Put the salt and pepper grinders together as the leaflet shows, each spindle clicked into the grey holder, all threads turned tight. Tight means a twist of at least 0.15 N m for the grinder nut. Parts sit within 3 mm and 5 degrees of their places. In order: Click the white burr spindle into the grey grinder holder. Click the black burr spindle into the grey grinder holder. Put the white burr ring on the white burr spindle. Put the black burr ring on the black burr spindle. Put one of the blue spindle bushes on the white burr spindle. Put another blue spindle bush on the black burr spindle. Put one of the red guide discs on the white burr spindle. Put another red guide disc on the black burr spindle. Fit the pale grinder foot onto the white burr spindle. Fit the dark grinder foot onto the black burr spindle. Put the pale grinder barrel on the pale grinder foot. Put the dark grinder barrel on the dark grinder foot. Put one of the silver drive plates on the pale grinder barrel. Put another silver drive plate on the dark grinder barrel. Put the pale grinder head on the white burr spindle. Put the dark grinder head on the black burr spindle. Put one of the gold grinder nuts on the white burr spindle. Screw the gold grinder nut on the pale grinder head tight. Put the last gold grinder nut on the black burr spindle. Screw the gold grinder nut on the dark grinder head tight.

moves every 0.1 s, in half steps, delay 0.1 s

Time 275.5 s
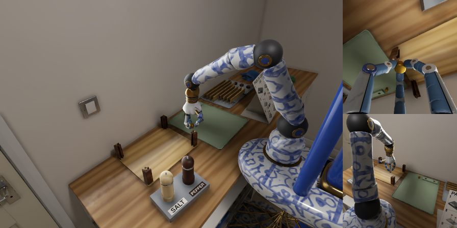C534 R517657451500600501401499510020t500483646i516509646m484509646e581558416

R461464404500464500500
R460470400500464500500
R459476398499464498500e492506469
R459480398497464500500
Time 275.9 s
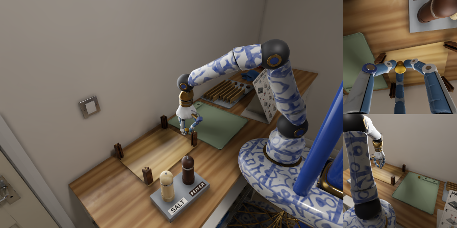C534 R510651434499600501401499487020t500483646i516509646m484509646e582557413

R458484397498464501500
R459488398500466500500
R459490398500464500500
R458494397500464500500
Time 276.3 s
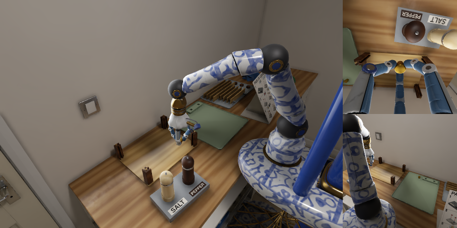C534 R501647410500600501409500460020t500483646i516509646m484509646e577561405

R459498398498464501500
R461502397498464501500
R462504401498466501500
R467506415498472501500
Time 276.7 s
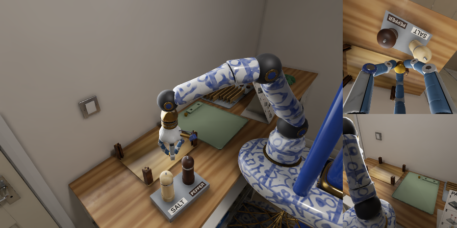C534 R493646391499600501420500440020t500483646i516509646m484509646e571565400

R474506435500478500500e475528469
R485502464500488500500t500513493m517492491e487516480
Re497506492
R500498500498500501500
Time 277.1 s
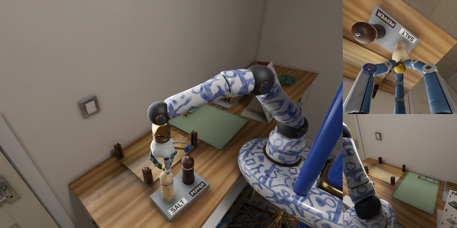C534 R488647377499600501431501428020t500483646i516509646m484509646e565571394

hold
hold
hold
hold
R501502502
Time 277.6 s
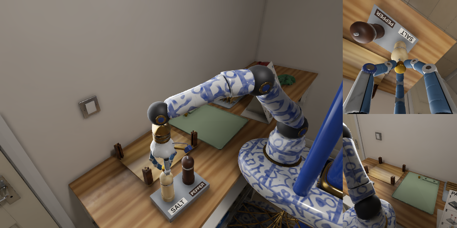C534 R488647377499600501431500428020t500483645i516509646m484509646e566571394

R500506503
R500508503i482491490
R500510503
R501510502
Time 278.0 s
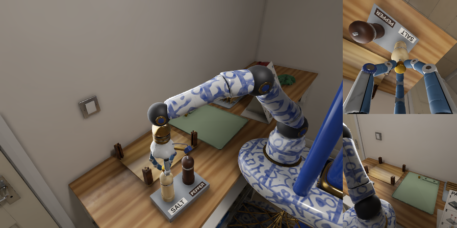C534 R487649377499600501431500428020t500483645i516510646m484509646e565571394

R501510502
R502510499
R500512500
R500512500
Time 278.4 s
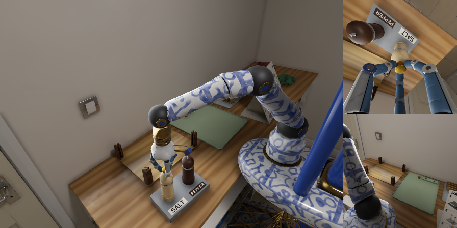C534 R488651377499600501431500428020t500483645i516510646m484509646e565571394

R501510502
R500500500
hold
hold
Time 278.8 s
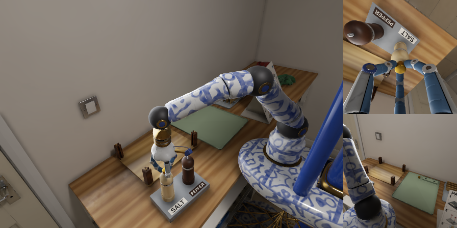C534 R488652377499600501431500428020t500483645i516510646m484509646e565571394

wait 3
R500500503500546500500
R500500503500592503500
R498500501500614503500
R498500501498616501500
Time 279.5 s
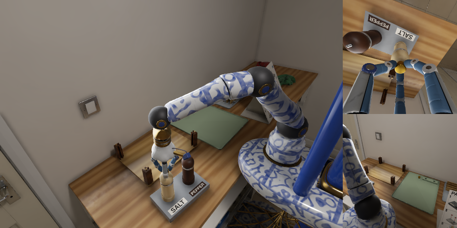C534 R488652377499600501412499452020t500483645i516510646m485510646e566571393

R498500501498616501500
R500500503500616500500
R500500503500616500500e506508471
R500500503500616503500
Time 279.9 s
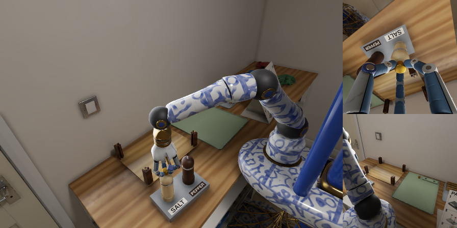C534 R488652377499600501406499533020t500483645i516509646m485509646e566572389

R500500503500616503500
R500500503500618503500
R498500504498616501500
R499500506498616501500i481493490m517492491
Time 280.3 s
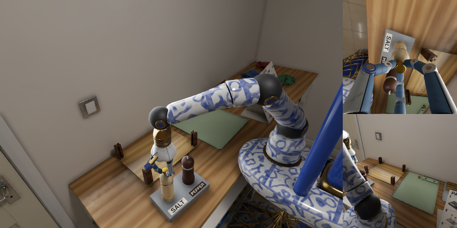C534 R488652377499600501462499592020t500483645i516509646m485509645e567574383

R499500506498616501500
R501500504501616502500e505514469
R501498504501616502500
R501498504501608502500
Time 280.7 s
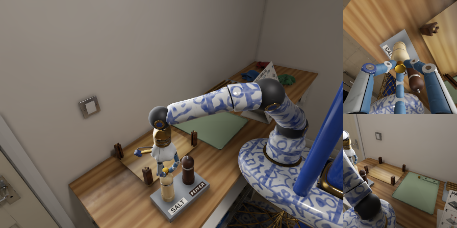C534 R488652377499600501552500586020t500483645i516509646m485509645e568577377

R501498504498570501500
R501498504500528500500
hold
hold
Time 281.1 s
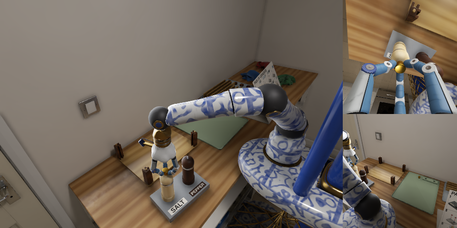C534 R488652377499600500582501557020t500483645i516509646m484509646e568578375

R501498502500500500500
hold
hold
hold
R501498502500500500500
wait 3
Rt500513494m516493491
R501500502500494500500t500506497i491496496m508497496
R501500504501488502500t500499500i500500501m500500501
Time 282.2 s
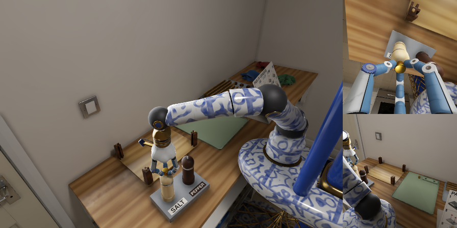C534 R488652377499600501582500557020t500483645i516509646m484509646e568578375

R501500504501482502500i501500500m499500500
R502500503500470500500t500499500i502501500m499501500
R501500502500438497500t500499499i502501499m499502499
R500500500502406499500t500498500i503502500m498502500
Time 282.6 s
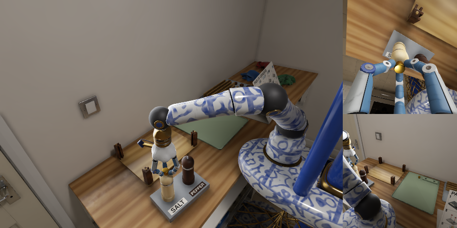C534 R488652377498600501574501567024t500480646i517510646m482509646e568577376

R500500500502388499500t500498499
R501498502502384499500m499501500
R500498500500384497500
R500498500500386497500e497492520
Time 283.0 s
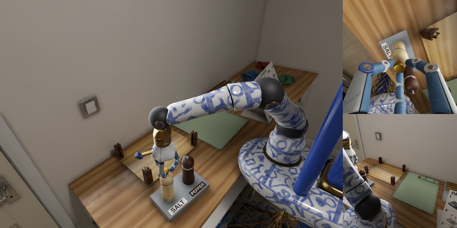C534 R488652377499600501509499600029t500477645i519512646m480511646e568575381

R500500500502386499500t500500501i501500500m499501500
R500500500502384499500t500499501i502501500
R501500502500384497500m498501500
R501500502499384498500t500498501m499501501
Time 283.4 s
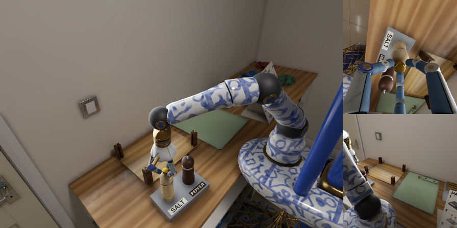C534 R488652377499600501432498574031t500477646i520512646m480512646e567573385

R500500500499386498500
R500498500502386499500m499500501e496498518
R500498500502384499500
R502500499502384499500
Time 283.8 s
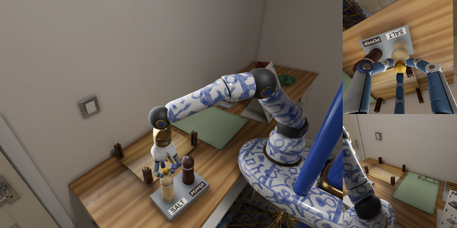C534 R488652377498600501401499489034t500475647i521513646m479513647e566572391

R501500502502384499500
R500500500500384497500
R500500500500386497500
R500500500502386499500e496498515
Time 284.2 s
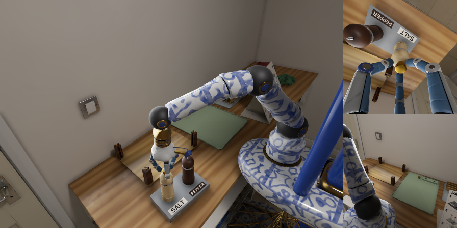C534 R488652377499600501434500425034t500475647i521513646m478512647e565571395

R500498500500386500500
R502498499500384500500
R501500502502384499500
R501500502502386499500
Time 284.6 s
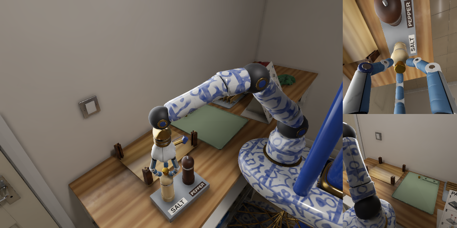C534 R488652377498600501510501401034t500475647i521513646m478512647e564571399

R500500500502386499500
R500498500500384500500e495502516
R500498500499384498500
R502500499502392499500
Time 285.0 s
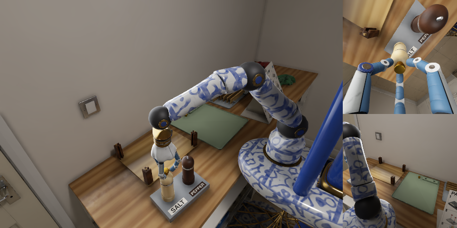C534 R488652377498600501580502441034t500475647i521513646m478512647e562571404

R500500500500432500500
R500500500500474500500
hold
R500500500500500500500
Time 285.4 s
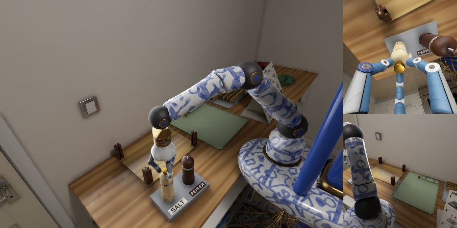C534 R488652377499600501599501488034t500475647i521513646m478512647e562572406

hold
R501498502
hold
hold
hold
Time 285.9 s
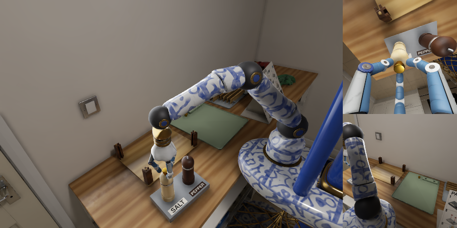C534 R488652377499600501599501488034t500475647i521513646m478512647e562572406

R500500500500504500500t500505500i497498501m505497500
R500500500500508500500
R500500500500510500500t500505500i496498500m505497500
R500500500500512500500t500505500i495497500m504498500
R500498500500518500500t500503499i496497498m505497498
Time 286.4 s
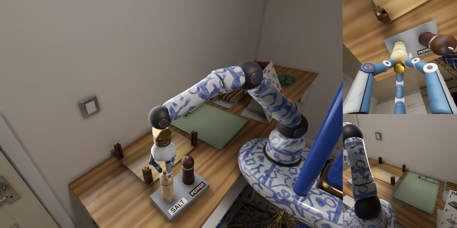C534 R488652377499600501598501483026t500480647i518511647m482510647e562572406

R500500500500528500500t500506497i492495496m509494495
R500500500500560500500t500507496i492495495m510493494
R500500500498594501500t500508496i491495495m510492494
R500498500498612501500t500510495i489495494m512491493
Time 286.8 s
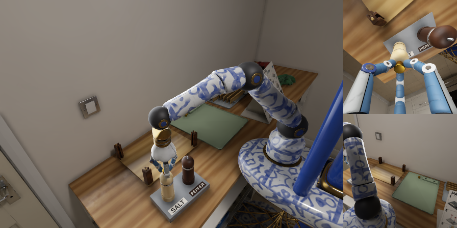C534 R488652377499600501588501452021t500481646i516509646m484510646e562571404

R500498503500616500500t500511495i487494493m513490492
R500498503500616500500t500512494i486493492m515489491e507498472
R501498502500616500500t500513493i484491491m517488489
R501498502500616503500t500513494m517487489
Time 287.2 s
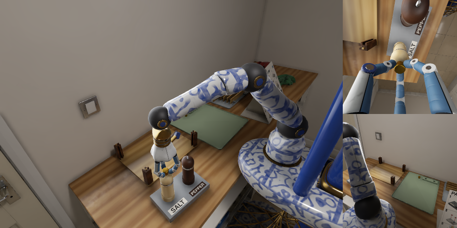C534 R488652377499600501534501406021t500482646i515509645m485510646e563571400

R500498503500618503500
R501498502500618500500
R500498503500616500500
R500498503498616501500
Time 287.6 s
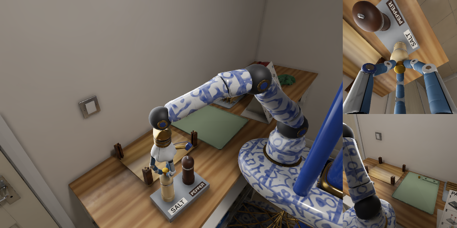C534 R488652377499600501443500418020t500482646i515509645m485510646e565571395

R501498502498616501500
R500498503498616501500e507504472
R500498503500616500500
R501496502501616502500m515486490
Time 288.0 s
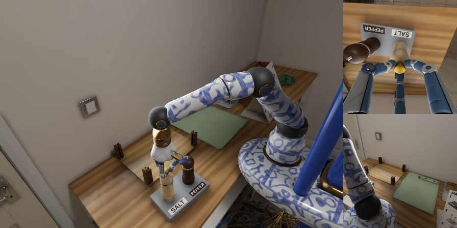C534 R487652377499600500403499477020t500482646i515509645m485510646e566572391

R502496503500616503500
R502498503500616503500
R501498502498616501500
R501496502498616501500
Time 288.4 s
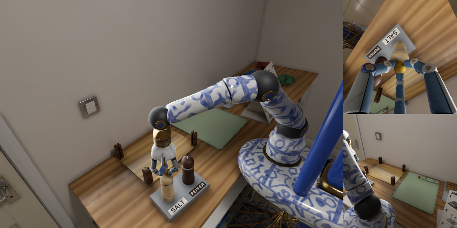C534 R488652377499600501418498557020t500482646i516509645m485509646e567573387

R501496502500616503500i484493491
R501496502500616503500e506510471
R501496502498616501500
R501496502498616501500
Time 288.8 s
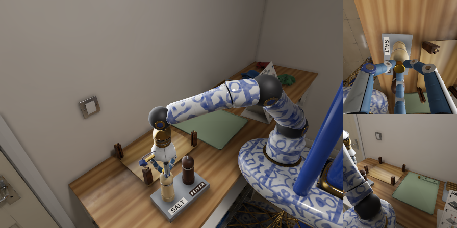C534 R487652377498600500487499599020t500481646i515509645m484509646e568574382

R501496502500616503500
R500496500501616502500
R500496500500610500500t500514493i486492492m516487489
R500496500498582501500
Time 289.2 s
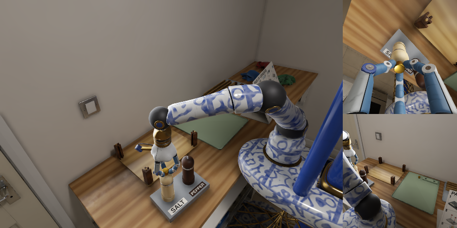C534 R488652377499600501573500569020t500481646i514509645m484508646e568578376

R500496500500548503500
R500496500501522502500
Rt500513494i488492494m515488491
Rt500514493i487491493m517487489
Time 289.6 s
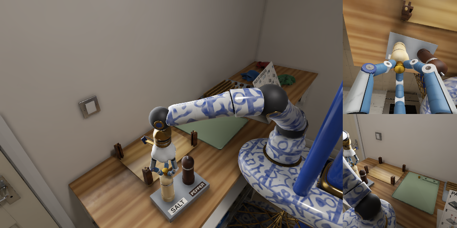C534 R488652377498600501590501543020t500482646i514509645m484509646e568578375

hold
Rt500511495i490493494m513490492
R498496501500496500500t500504499i496498499m505496498
R498496501500490500500t500499500i501500500m499500500
R500498500500482500500t500499500i501501500m499501500
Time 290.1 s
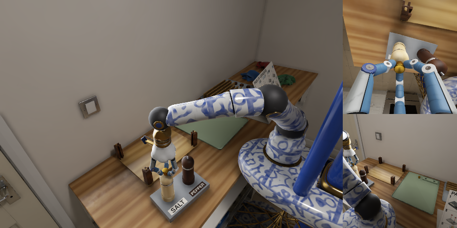C534 R488652377499600501589501545022t500481647i515510646m483509647e568578375

R500498500500470500500t500498499i502500499m499501499
R501500502499438498500t500497499i502501499m499501499e499496508
R501500502500408497500t500496500i503501500m497502500
R500500500502394499500t500497500
